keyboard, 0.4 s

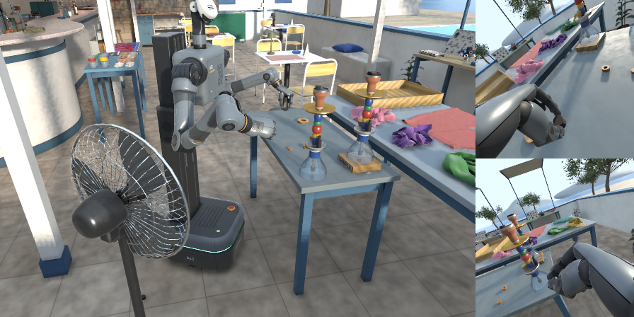R 110 482 1184, 24 57 78, 95 1 -30, 0, tips 16 40 123, 24 51 125, 6 44 68, -13 41 61. L 284 647 1961, -2 100 -8, -96 0 26, 8, tips 16 -29 124, 25 -63 125, 6 -45 64, -13 -42 57. Base. Camera 1492, -1 45 89, 100 1 0

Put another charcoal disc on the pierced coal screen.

L> d24 r48 s81 e7 x8
